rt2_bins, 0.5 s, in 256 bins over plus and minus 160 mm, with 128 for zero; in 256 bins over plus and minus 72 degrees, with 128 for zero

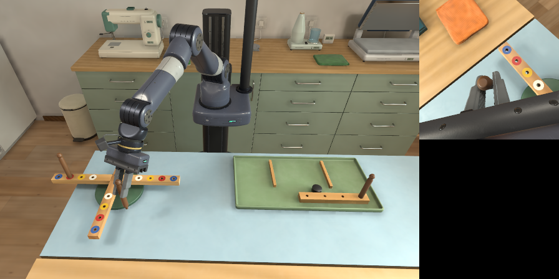R 756 -244 176, 52 -22 -82, -38 -92 0, 15. Base. Camera 1226 27 766, -77 -4 -64, -4 100 -1

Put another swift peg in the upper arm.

0 138 68 122 128 128 125 255 128 128 128
